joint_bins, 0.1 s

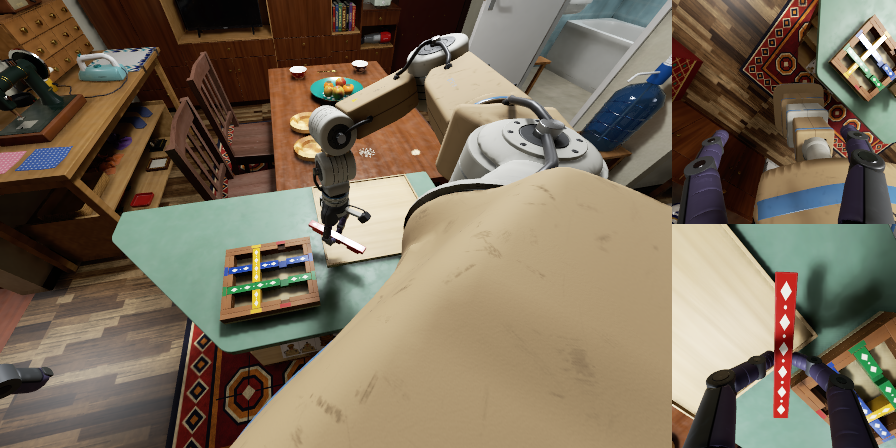R joints 88 64 -111 122 -71 -13 53, 280 -378 85, 0 -1 -100, -5 100 -1, 14, tips 0 -16 145, 0 14 146. L joints 145 18 -102 117 -69 49 -77, 275 134 397, 0 0 -100, 0 -100 0, 126, tips 0 75 146, 0 -74 147. Torso joints 563. Base. Head -55 52. Camera 61 -64 625, 35 -51 -79, -82 -57 0

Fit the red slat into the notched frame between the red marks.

125 109 133 121 126 128 166 1 128 128 128 128 128 128 128 128 128 128 128 128 128 255 128 128 128 128 128 128 128 128 128 128 128 128
